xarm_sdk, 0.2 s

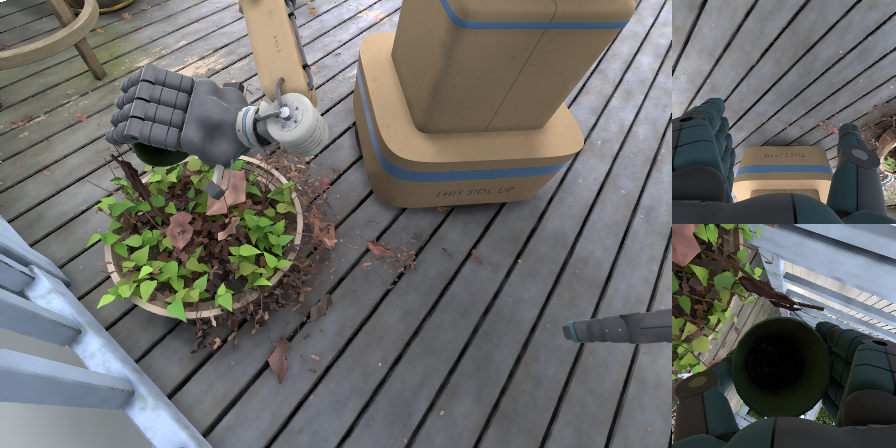R 250 -680 312, -33 -90 -29, 24 -38 90, 92, tips 0 -65 180, 43 54 183, 14 54 183, -14 54 183, -43 54 183. L 648 -2 321, -20 0 -98, 0 -100 0, 156, tips 0 97 180, 43 -93 183, 14 -93 183, -14 -93 183, -43 -93 183. Camera 708 -452 729, -51 11 -85, 12 99 6
right.set_servo_cartesian([250.3, -679.6, 312.4, 107.8, 19.9, -14.0])
right.set_gripper_position(502)
right.move_thumb(0.0, -64.6, 180.0)
right.move_index(42.7, 53.5, 183.2)
right.move_middle(14.2, 53.5, 183.2)
right.move_ring(-14.2, 53.6, 183.2)
right.move_little(-42.7, 53.5, 183.2)
left.set_servo_cartesian([647.9, -2.3, 320.8, -179.9, 11.7, 0.1])
left.set_gripper_position(850)
left.move_thumb(0.0, 96.6, 180.2)
left.move_index(42.7, -93.4, 183.4)
left.move_middle(14.2, -93.4, 183.4)
left.move_ring(-14.2, -93.4, 183.4)
left.move_little(-42.7, -93.4, 183.4)

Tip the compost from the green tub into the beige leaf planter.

right.set_servo_cartesian([254.6, -679.0, 314.8, 104.1, 23.2, -14.3])
right.set_gripper_position(420)
right.move_thumb(0.0, -52.2, 180.3)
right.move_index(42.7, 48.6, 182.9)
right.move_middle(14.2, 48.6, 182.9)
right.move_ring(-14.2, 48.6, 182.9)
right.move_little(-42.7, 48.5, 182.9)
left.set_servo_cartesian([647.8, -2.4, 320.9, -179.9, 11.7, 0.1])
